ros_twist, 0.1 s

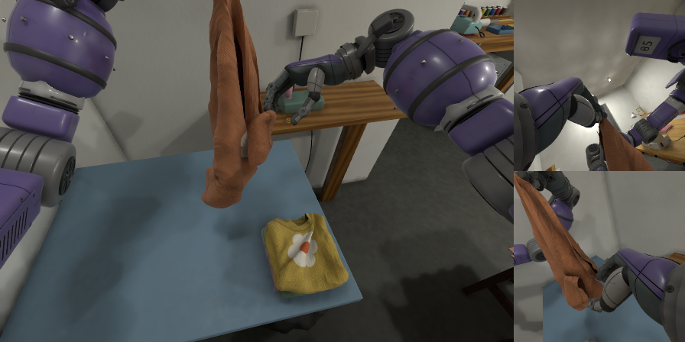R 537 14 293, -65 41 -64, 52 86 2, 45, tips 15 17 124, 21 76 125, 4 76 125, -13 77 121. L 485 104 502, -19 -88 -43, 9 42 -91, 0, tips 12 -48 122, 22 -47 125, 3 -48 126, -13 -47 122. Base. Head 8 48. Camera 152 11 544, 66 9 -74, 14 -99 0

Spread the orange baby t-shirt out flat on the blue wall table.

right_twist: {linear: {x: -0.006, y: -0.001, z: 0.002}, angular: {x: 0.00, y: 0.00, z: 0.00}}
right_gripper: {position: 0.045}
right_thumb: {thumb_x: 0.000, thumb_y: 0.000, thumb_z: 0.000}
right_index: {index_x: 0.000, index_y: 0.000, index_z: 0.000}
right_middle: {middle_x: 0.000, middle_y: 0.000, middle_z: 0.000}
right_ring: {ring_x: 0.000, ring_y: 0.000, ring_z: 0.000}
left_twist: {linear: {x: 0.000, y: 0.000, z: 0.000}, angular: {x: 0.00, y: 0.00, z: 0.00}}
left_gripper: {position: 0.000}
left_thumb: {thumb_x: 0.000, thumb_y: 0.000, thumb_z: 0.000}
left_index: {index_x: 0.000, index_y: 0.000, index_z: 0.000}
left_middle: {middle_x: 0.000, middle_y: 0.000, middle_z: 0.000}
left_ring: {ring_x: 0.000, ring_y: 0.000, ring_z: 0.000}
cmd_vel: {linear: {x: 0.000, y: 0.000}, angular: {z: 0.00}}
head: {pan: 0.00, tilt: 0.00}
